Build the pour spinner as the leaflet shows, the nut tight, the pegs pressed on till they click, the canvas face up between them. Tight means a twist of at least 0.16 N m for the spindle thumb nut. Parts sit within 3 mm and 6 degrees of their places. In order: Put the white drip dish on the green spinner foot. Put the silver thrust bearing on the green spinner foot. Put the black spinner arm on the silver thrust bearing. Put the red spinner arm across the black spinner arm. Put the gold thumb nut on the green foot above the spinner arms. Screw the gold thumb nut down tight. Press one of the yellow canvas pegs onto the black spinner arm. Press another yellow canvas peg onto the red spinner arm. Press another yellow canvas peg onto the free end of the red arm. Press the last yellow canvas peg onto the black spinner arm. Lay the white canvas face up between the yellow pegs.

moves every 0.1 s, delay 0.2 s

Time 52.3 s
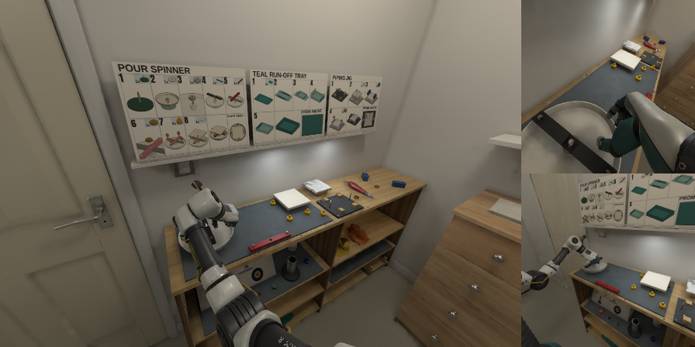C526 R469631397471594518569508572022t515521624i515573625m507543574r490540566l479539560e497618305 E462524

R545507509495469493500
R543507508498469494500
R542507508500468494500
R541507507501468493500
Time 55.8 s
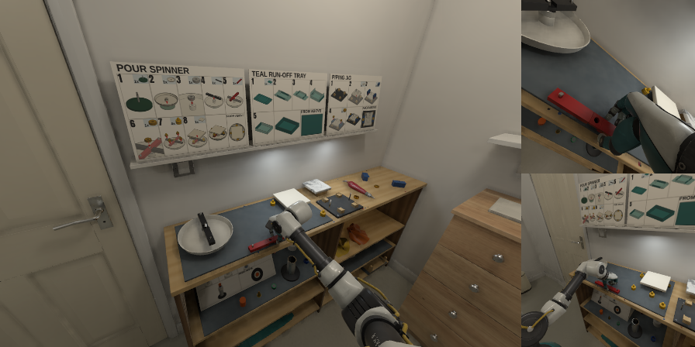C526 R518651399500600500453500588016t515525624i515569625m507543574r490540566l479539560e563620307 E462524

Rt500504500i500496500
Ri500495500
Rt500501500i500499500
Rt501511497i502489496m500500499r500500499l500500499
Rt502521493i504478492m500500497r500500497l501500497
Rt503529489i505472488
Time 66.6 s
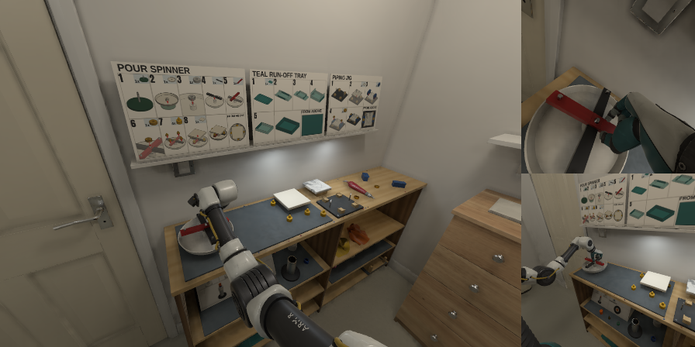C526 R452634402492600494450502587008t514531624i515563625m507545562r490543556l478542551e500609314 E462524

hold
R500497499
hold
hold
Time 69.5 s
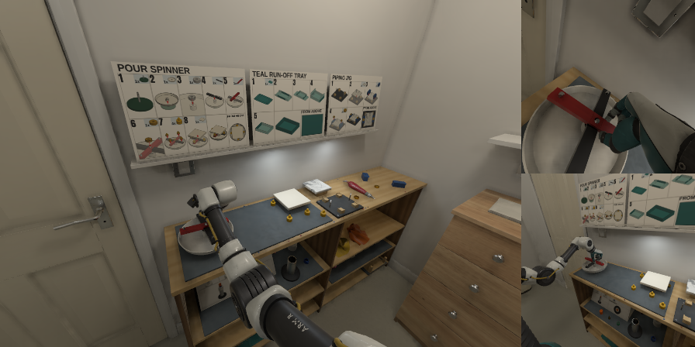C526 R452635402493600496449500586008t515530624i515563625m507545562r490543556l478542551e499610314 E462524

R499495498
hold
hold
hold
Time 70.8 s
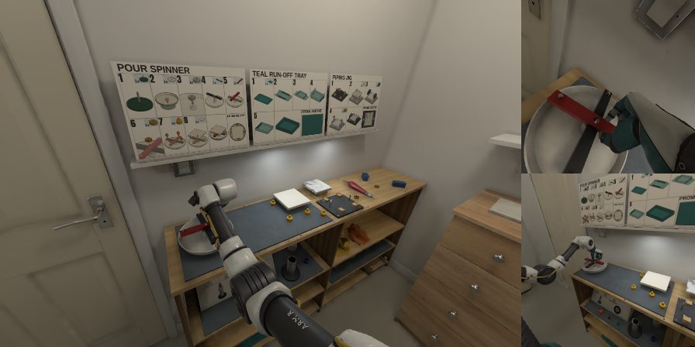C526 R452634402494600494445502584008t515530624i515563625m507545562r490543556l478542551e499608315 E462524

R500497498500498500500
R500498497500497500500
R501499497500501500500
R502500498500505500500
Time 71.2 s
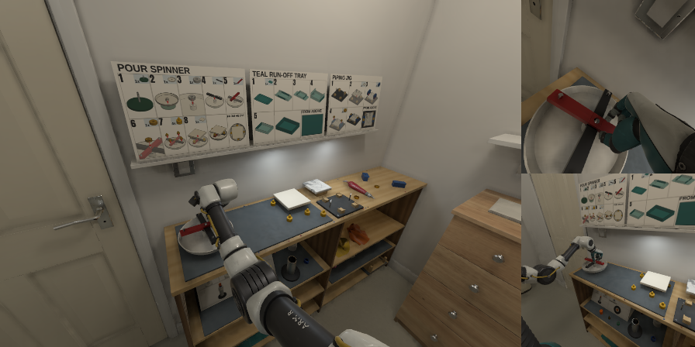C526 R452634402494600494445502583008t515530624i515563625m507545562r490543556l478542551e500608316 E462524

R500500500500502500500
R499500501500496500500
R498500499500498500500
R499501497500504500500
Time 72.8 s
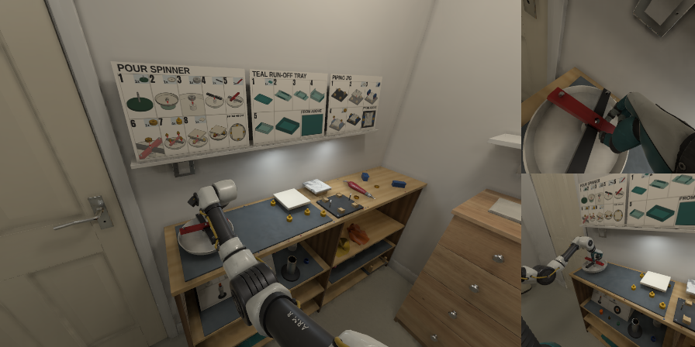C526 R452635402493600494448501585008t515530624i515563625m507545562r490543556l478542551e499609315 E462524

R499495498
hold
R499496498
hold
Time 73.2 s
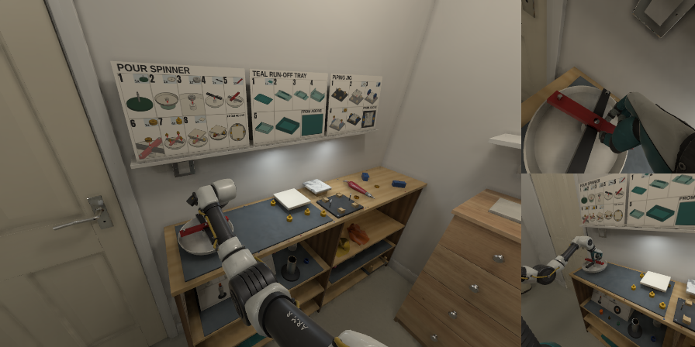C526 R452634402494600494449502586008t515530624i515563625m507545562r490543556l478542551e499608315 E462524

hold
R499498499500498501500
R500498499499495501500
R500498500499494501500
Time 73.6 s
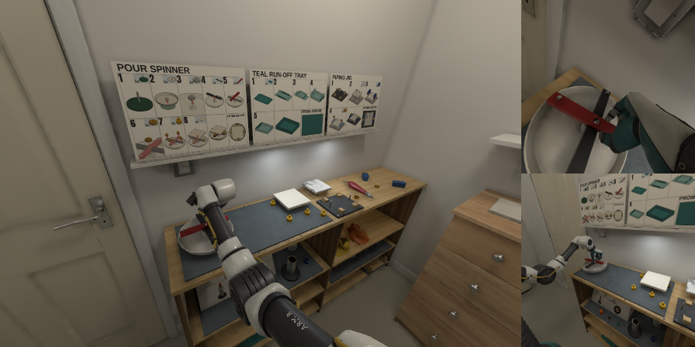C526 R451634402494600494449502586008t514530624i515563625m507545562r490543556l478542551e499608315 E462524

R500498500
R499499499500498500500
R499498497500496500500
R500499496500498500500
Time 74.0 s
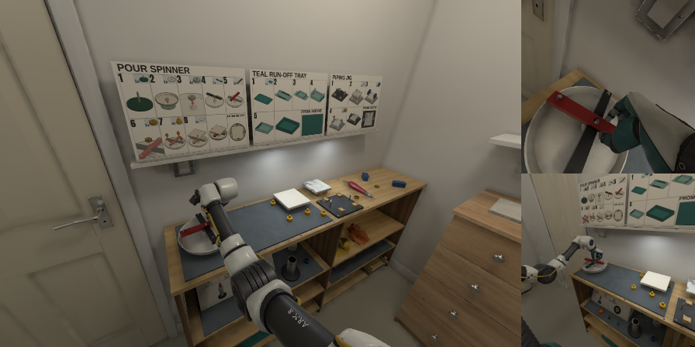C526 R451634402493600493443502582008t515530624i515563625m507545562r490543556l478542551e499607316 E462524

R502499497500505500500
R502500498
R500499500500498500500
R498500500
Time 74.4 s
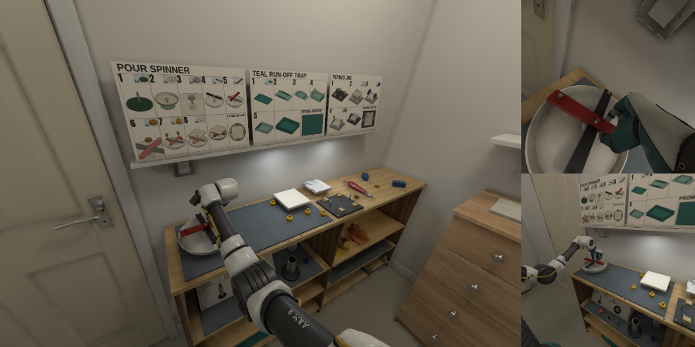C526 R452634402493600493445502583008t515530624i515563625m507545562r490543556l478542551e500607316 E462524

R498500499500502500500
R499501497500506500500
R500502497500502500500
R500503498500498500500
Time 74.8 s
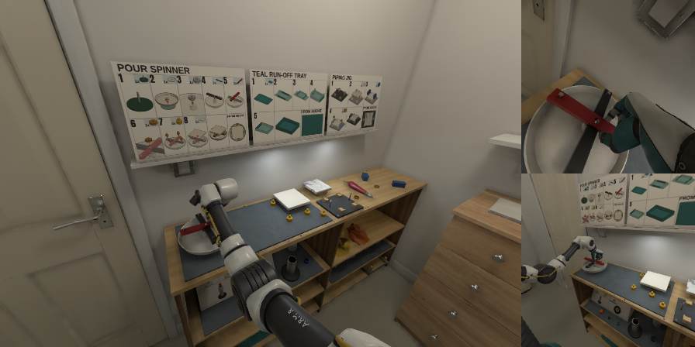C526 R451635402493600493445502583008t515530624i515563625m507545562r490543556l478542551e499607316 E462524

hold
hold
R500498499500500500500
hold
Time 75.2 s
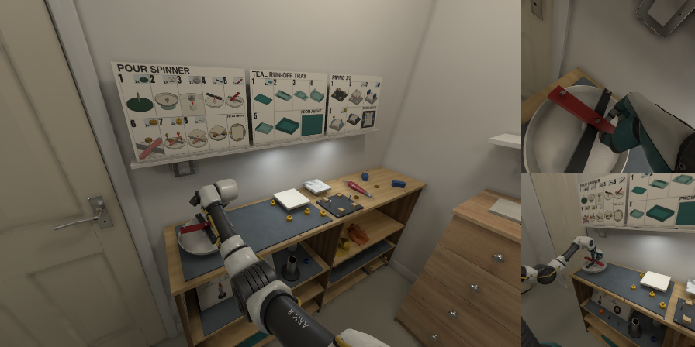C526 R451635403493600493444502583008t515530624i515563625m507545562r490543556l478542551e499608316 E462524

hold
hold
R500499498
hold
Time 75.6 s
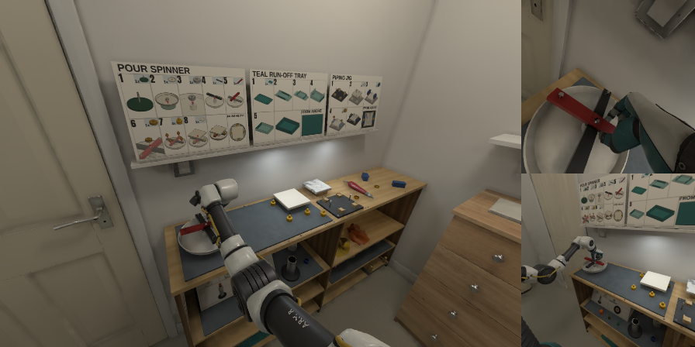C526 R451635403493600493444502583008t515530624i515563625m507545562r490543556l478542551e500607316 E462524

hold
R500498498
R500496498
R500495499
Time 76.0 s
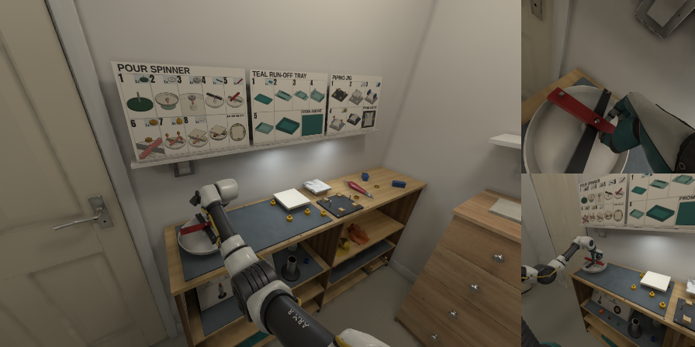C526 R451635403493600493444502583008t515530624i515563625m507545562r490543556l478542551e500608316 E462524

R499494499
hold
hold
hold
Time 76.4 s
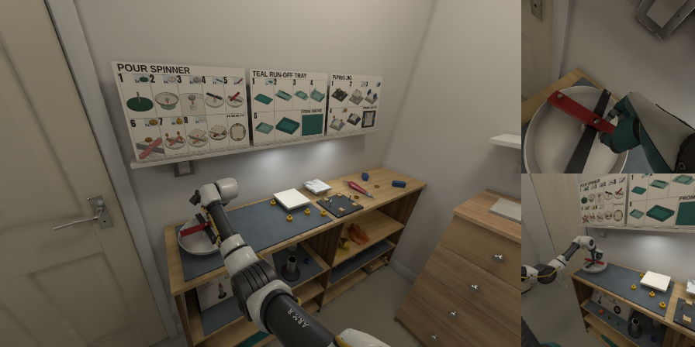C526 R452634402493600493444502583008t515530624i515563625m507545562r490543556l478542551e500607316 E462524

hold
R500498499501499499500
R500498499501497499500
R500498499501496498500
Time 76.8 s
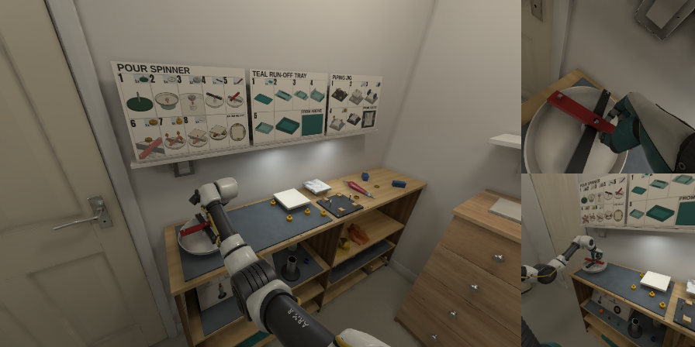C526 R451634402493600493444502583008t515530624i515563625m507545562r490543556l478542551e499607316 E462524

R500499500
R499500499500497499500
R499500497500495500500
R501498496500498501500
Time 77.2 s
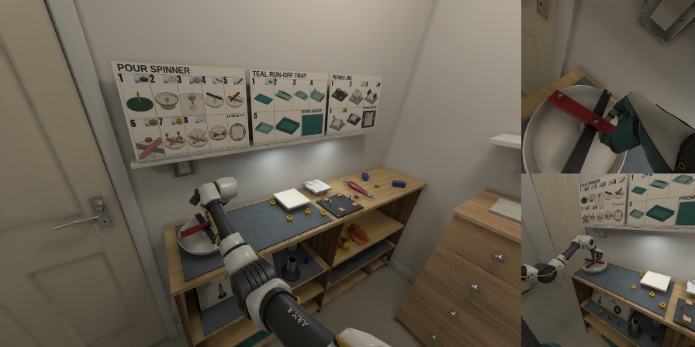C526 R451634403496600494440502580008t515530624i515563625m507545562r490543556l478542551e499606316 E462524

R503499497500506501500
R502500499500506500500
R499500501500498500500
hold
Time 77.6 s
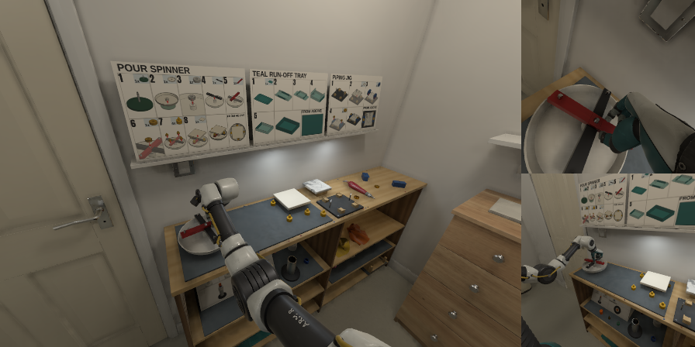C526 R452634402494600494442502582008t515530624i515563625m507545562r490543556l478542551e500607316 E462524

R498499498500502500500
R499499497501506500500
R499501497501502500500
R500501498500498500500
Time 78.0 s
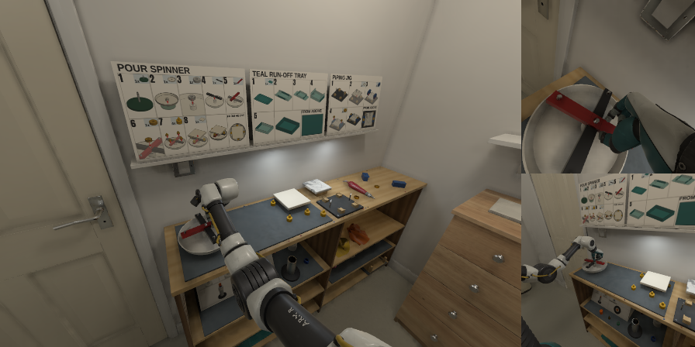C526 R451635403495600493442502581009t515530624i515563625m507545562r490543556l478542551e500606316 E462524

R501501499
R500499499500499500500
hold
R500498498
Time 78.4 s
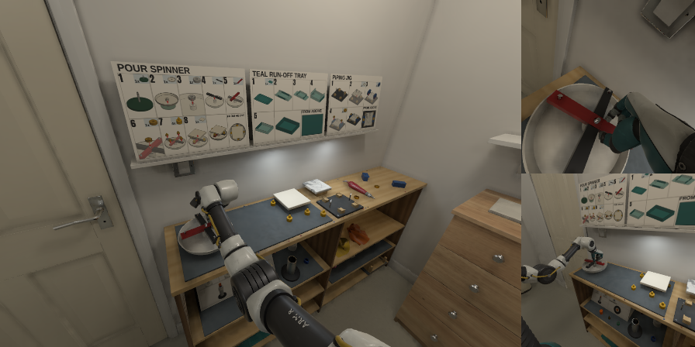C526 R452636403495600494441502581009t515530624i515563625m507545562r490543556l478542551e500607316 E462524

Rt503522492i503479492
Rt501508498i501493498
Rt500499500i500501500
Rt500497500i500503500
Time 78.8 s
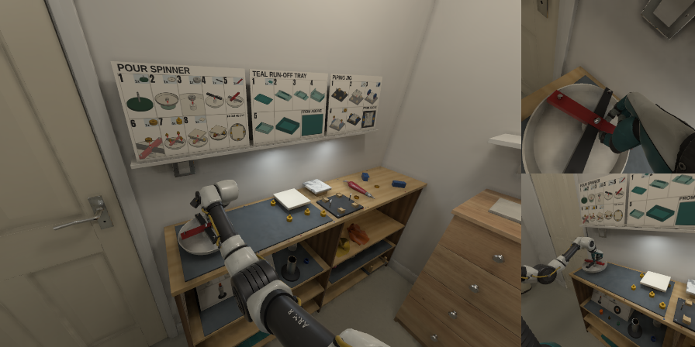C526 R452636403495600494441502581009t515530624i515563625m507545562r490543556l478542551e500607316 E462524

Rt500495500i500505500
Rt500491500i500509500m500499505r500498504l501498503
Rt500493500i500507500m500499506l500499503
Rt500497500i500503500m500500506r500498507l500499504
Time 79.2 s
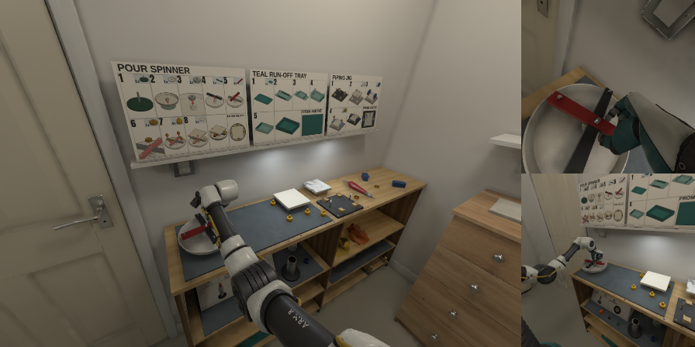C526 R452636403495600494441502581015t515526624i515567625m507545562r490543556l478542551e500607316 E462524

Rm500500506r500500504l500499502
R501494499m499500506r500500502l501497504
R503489500r500500502l501498503
R505482502l501499503
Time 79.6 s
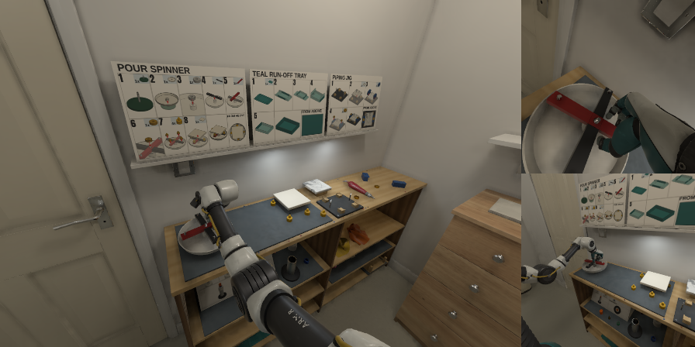C526 R452636403495600494441502581022t515521624i515572625m507543572r490541562l478540556e500607316 E462524

R509478504m500500501r500500502
R522474507500501499500r500500502
R537475510501502499500l500501501
R549481512501503499500r500499501
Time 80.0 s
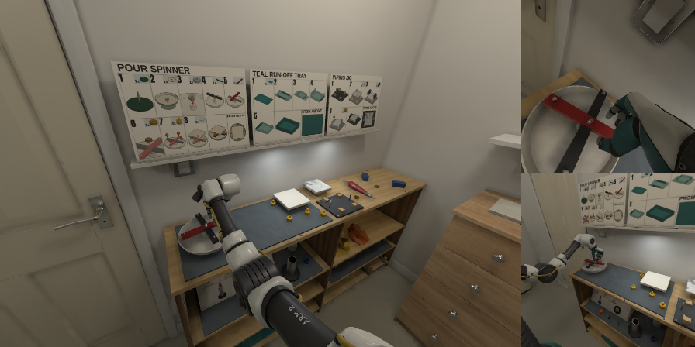C526 R454630404495600494441502581021t515521624i515572625m506543574r490541564l479538559e500606318 E462524

R554490513501504499500
R556497514501504499500
R555502514501504499500
R555506514501504498500
